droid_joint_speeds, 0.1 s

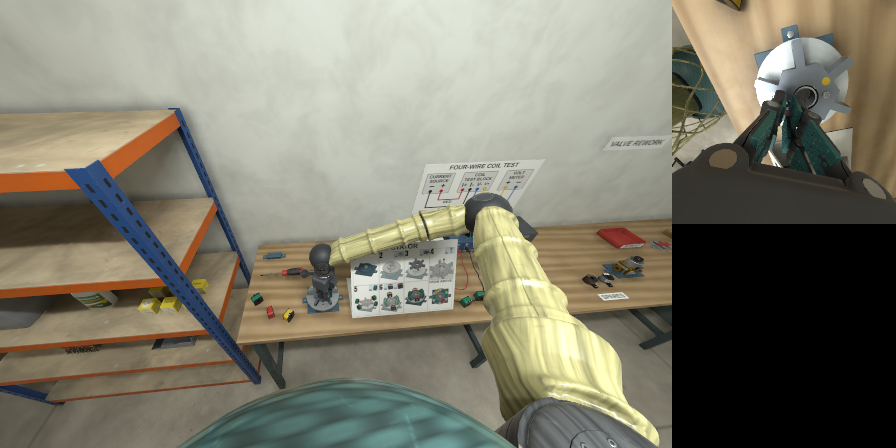R joints 83 36 68 113 73 68 28, 610 -73 87, 1 0 -100, 80 -59 1, 7. Torso joints 847. Base. Camera 133 -18 883, 73 -15 -66, -21 -98 0

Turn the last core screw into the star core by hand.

[-0.18, 0.01, 0.20, 0.02, -0.13, 0.17, 1.89, 1.00, 0.008, 0.000, 0.000, 0.00]
